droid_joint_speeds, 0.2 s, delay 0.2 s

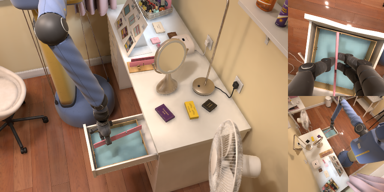R joints 48 91 -120 90 -17 -2 -20, 212 -854 143, 1 -4 -100, -33 94 -4, 0, tips 0 -11 176, 15 10 178, -15 10 178. Torso joints 932. Base. Camera 291 -1694 1558, 10 62 -77, 99 -14 2

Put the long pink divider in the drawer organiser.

[-0.05, -0.05, -0.02, -0.06, 0.08, 0.04, 0.19, 1.00, 0.000, 0.000, 0.000, 0.000, 0.000, 0.000, 0.000, 0.000, 0.000, 0.000, 0.000, 0.000, 0.00]
